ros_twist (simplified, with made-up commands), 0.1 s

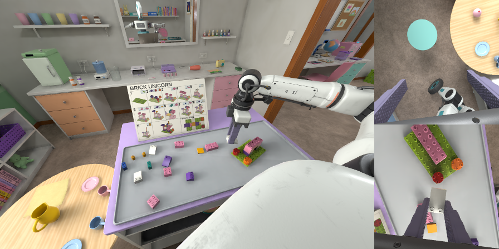R 336 -445 119, 1 0 -100, -71 71 0, 31. L 255 500 180, 0 0 -100, 84 -55 0, 128. Base. Head -37 40. Camera 138 -51 532, 61 -46 -65, -60 -80 0

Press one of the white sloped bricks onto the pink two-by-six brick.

right_twist: {linear: {x: -0.118, y: -0.178, z: 0.008}, angular: {x: 0.01, y: 0.08, z: -1.26}}
right_gripper: {position: 0.000}
left_twist: {linear: {x: 0.000, y: 0.000, z: 0.000}, angular: {x: 0.00, y: 0.00, z: 0.00}}
left_gripper: {position: 0.128}
cmd_vel: {linear: {x: 0.000, y: 0.000}, angular: {z: 0.00}}
head: {pan: 0.00, tilt: 0.00}
